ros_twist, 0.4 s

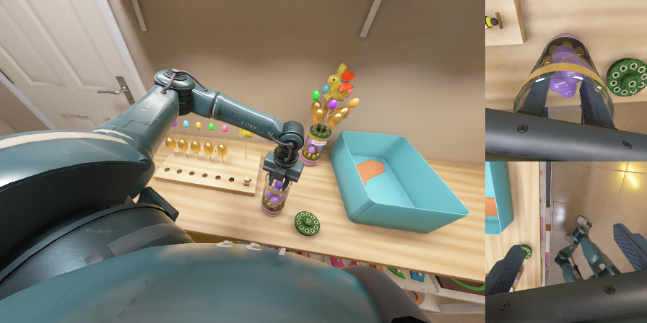R 409 -378 484, -1 0 -100, -70 -72 1, 110. L 430 151 142, 0 1 -100, 17 -99 -1, 36. Base. Head 37 46. Camera 94 49 600, 56 42 -72, 60 -80 0

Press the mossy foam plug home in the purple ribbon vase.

right_twist: {linear: {x: 0.000, y: 0.000, z: 0.000}, angular: {x: 0.00, y: 0.00, z: 0.00}}
right_gripper: {position: 0.110}
left_twist: {linear: {x: 0.000, y: -0.001, z: 0.122}, angular: {x: -0.01, y: -0.01, z: 0.02}}
left_gripper: {position: 0.052}
cmd_vel: {linear: {x: 0.000, y: 0.000}, angular: {z: 0.000}}
head: {pan: 0.00, tilt: 0.00}
